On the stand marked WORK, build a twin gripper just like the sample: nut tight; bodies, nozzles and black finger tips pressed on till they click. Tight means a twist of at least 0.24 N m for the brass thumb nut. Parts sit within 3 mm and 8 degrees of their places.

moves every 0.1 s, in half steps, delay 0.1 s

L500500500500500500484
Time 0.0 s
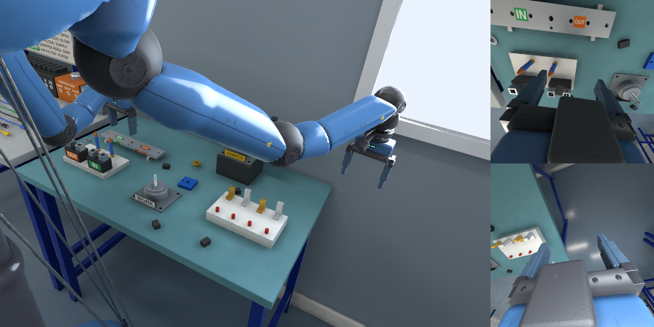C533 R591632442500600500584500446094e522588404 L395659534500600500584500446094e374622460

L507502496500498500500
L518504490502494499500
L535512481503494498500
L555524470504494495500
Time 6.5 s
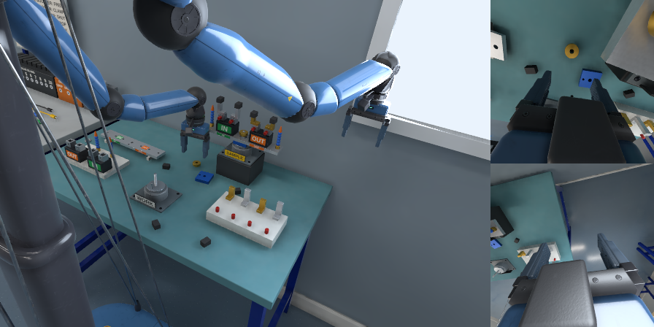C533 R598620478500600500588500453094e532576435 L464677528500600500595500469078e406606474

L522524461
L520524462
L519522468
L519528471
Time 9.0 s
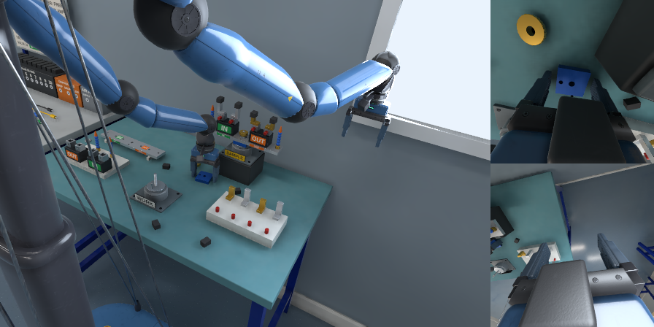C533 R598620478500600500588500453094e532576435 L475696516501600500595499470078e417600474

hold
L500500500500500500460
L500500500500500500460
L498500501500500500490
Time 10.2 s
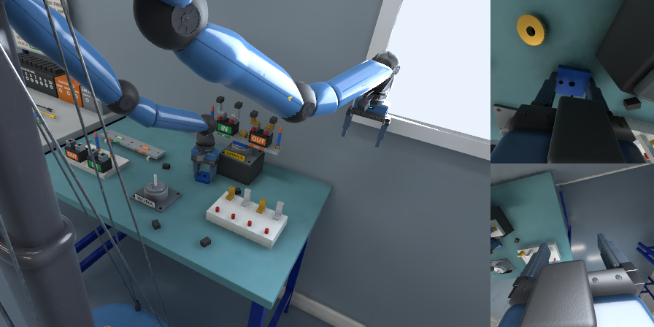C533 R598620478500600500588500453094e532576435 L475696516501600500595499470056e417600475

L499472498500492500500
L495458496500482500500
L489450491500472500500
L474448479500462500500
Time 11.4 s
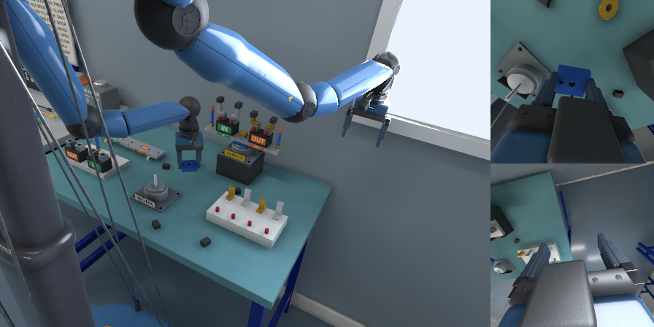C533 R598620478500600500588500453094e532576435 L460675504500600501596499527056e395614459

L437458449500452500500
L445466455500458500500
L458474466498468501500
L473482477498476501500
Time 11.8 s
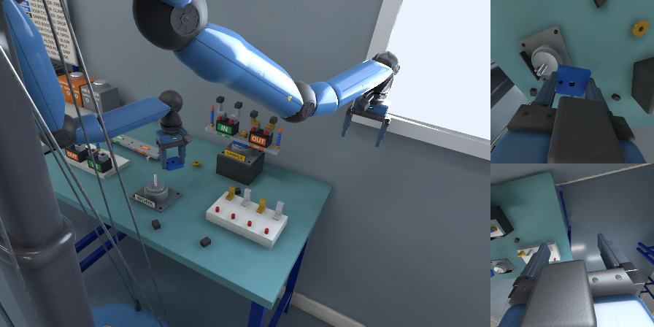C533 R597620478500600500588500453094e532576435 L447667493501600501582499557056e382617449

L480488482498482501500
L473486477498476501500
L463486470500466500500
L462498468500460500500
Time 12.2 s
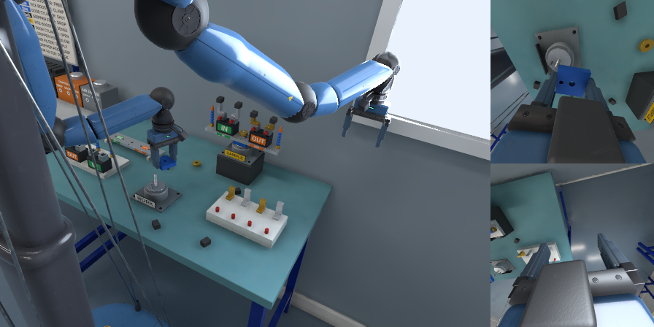C533 R598620478500600500588500453094e532576435 L441664488500600500570500572056e376618445

L467514472500460500500
L479522483500470500500
L492520496500482500500
L500514500
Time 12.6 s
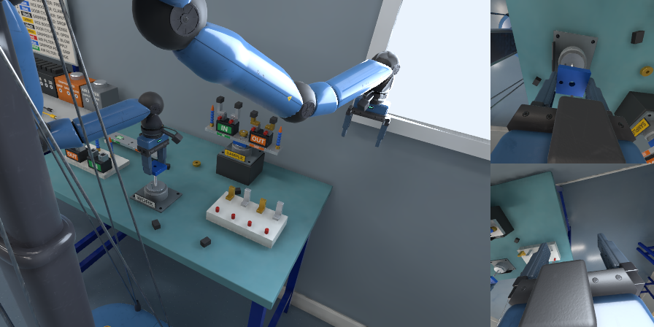C533 R597620478500600500588500453094e532576435 L435667483500600501549499587056e369617440

L503506501500498500500
hold
hold
hold
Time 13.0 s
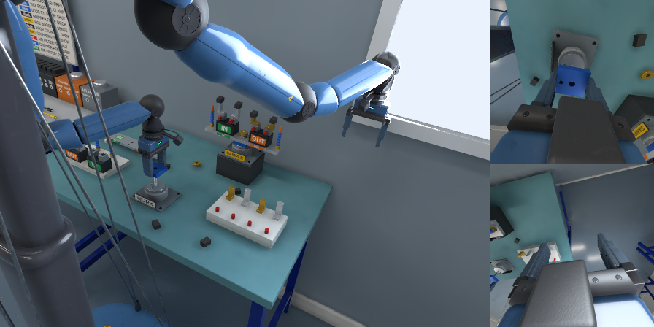C533 R598620478500600500588500453094e532576435 L436668483500600500547500588056e368617440

L497500499
hold
hold
hold
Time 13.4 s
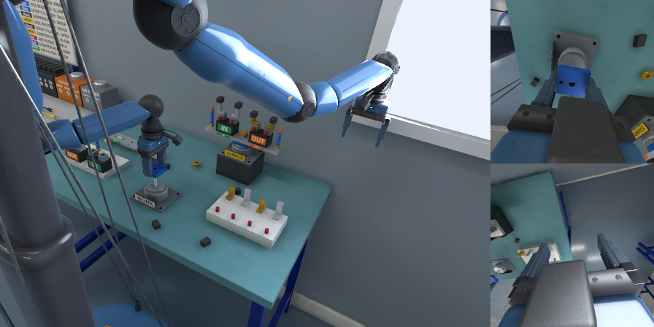C533 R598620478500600500588500453094e532576435 L435669483500600501547500588056e368617440

L498502501500498500500
L498508501
L498512501
L498516501
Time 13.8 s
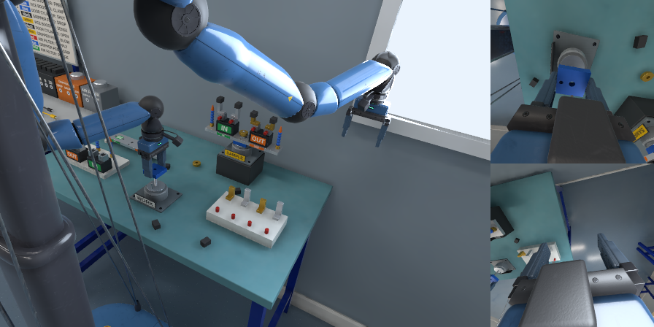C533 R598620478500600500588500453094e532576435 L435670484500600500547500588056e368617440

L500524500
L500532500
L500540500
L500544500
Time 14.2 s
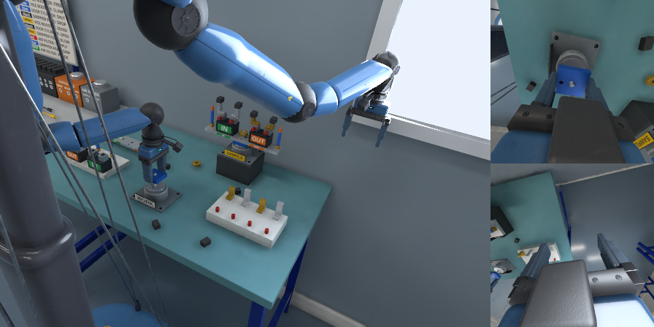C533 R598620478500600500588500453094e532576435 L435676484500600500547500588056e368617440

L500538500
L500526500
L499512498
hold
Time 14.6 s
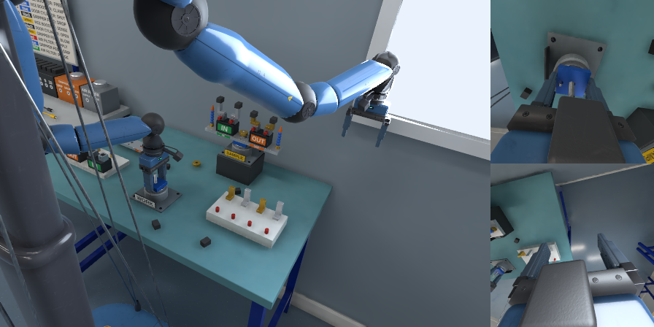C533 R598620478500600500588500453094e532576435 L435684484500600501547499588056e368617440

L499502498
hold
L499502498499500498511
hold
hold
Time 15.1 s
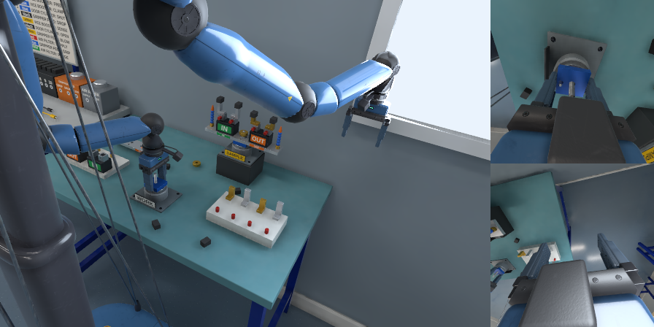C533 R598620478500600500588500453094e532576435 L435684484501600500547499588056e368617440

hold
L500502500
hold
L500496500
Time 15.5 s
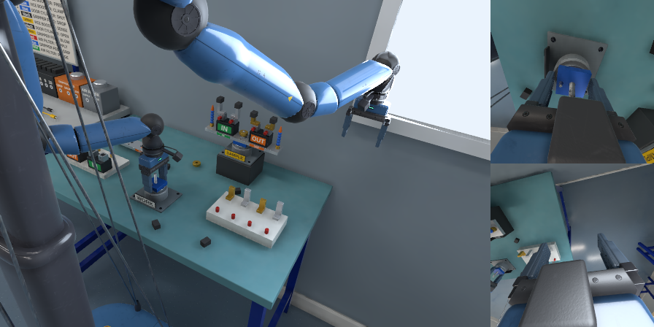C533 R598620478500600500588500453094e532576435 L435684484501600500547500588067e368617440

L500484500
L500472500500500500511
L498458501
L496450505
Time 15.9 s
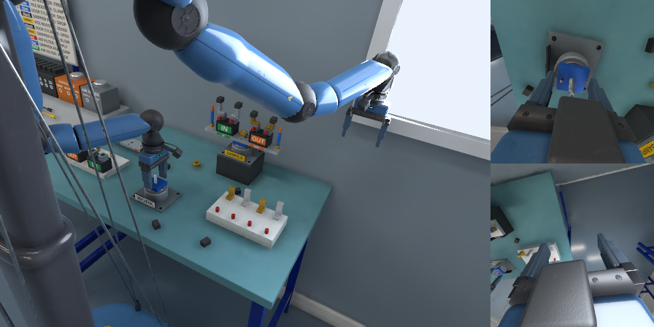C533 R598620478500600500588500453094e532576435 L435680484501600500547500588067e368617440

L486460526
L473476550
L462490572
L457498580
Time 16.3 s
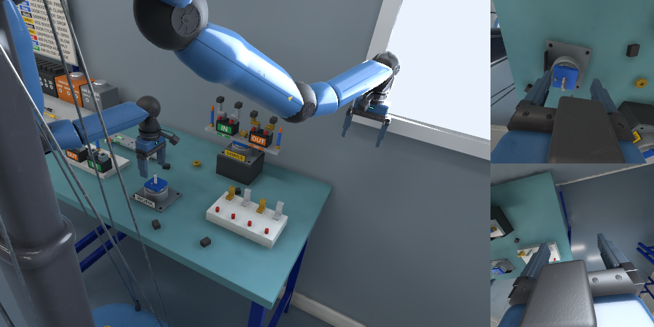C533 R598620478500600500588500453094e532576435 L431672491501600500547500588078e369617440

L464502565501500502500
L475504548
L475504546
L470504556
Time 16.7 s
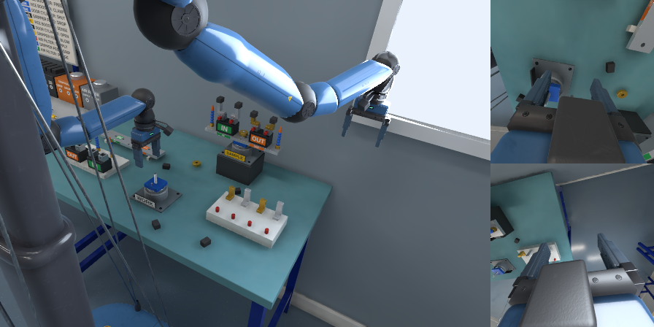C533 R598620478500600500588500453094e532576435 L424673505501600500547500588078e373618443

L460508577
L448510595
L445510605
L445510605
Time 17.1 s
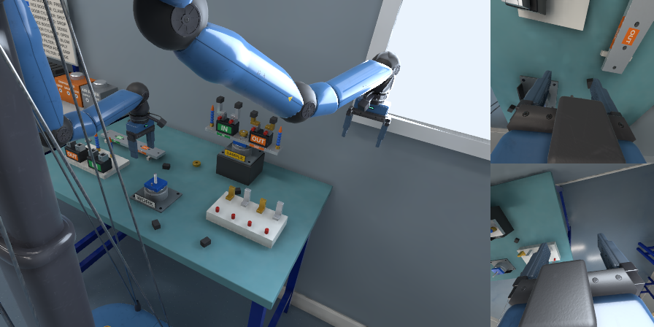C533 R598620478500600500588500453094e532576435 L414674523501600500547500588078e377617450

L451508591501500502500
L458506574
L471504553
L479502541
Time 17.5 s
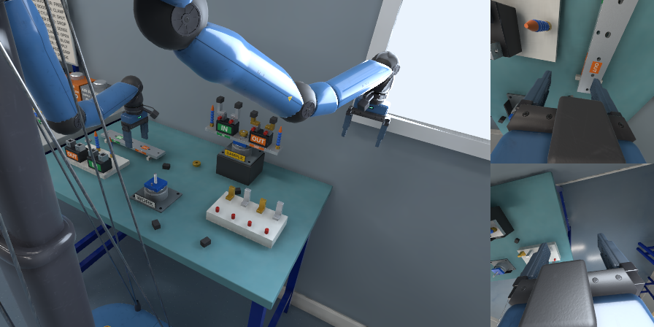C533 R598620478500600500588500453094e532576435 L404677542500600500547500588078e380615464

L473506550
L464514568
L459528576
L462540572
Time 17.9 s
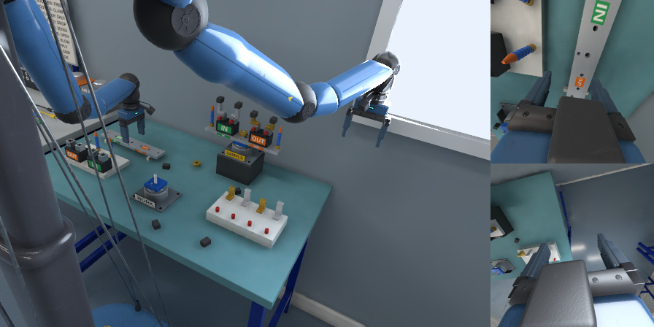C533 R598620478500600500588500453094e532576435 L397679555500600500547500588078e380612475

L476540547
L491530518
L498518504
hold
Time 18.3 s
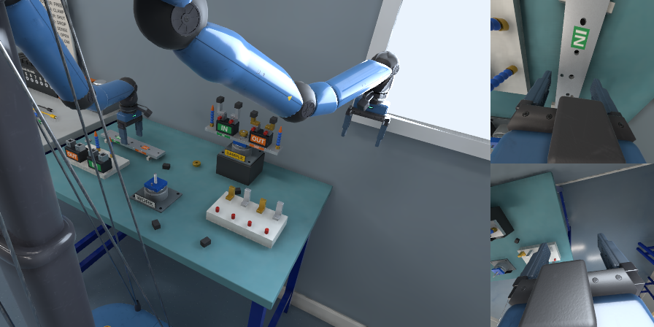C533 R598620479500600500588500453094e532576435 L392687563500600500547500588078e380606487

L501500497
hold
hold
hold
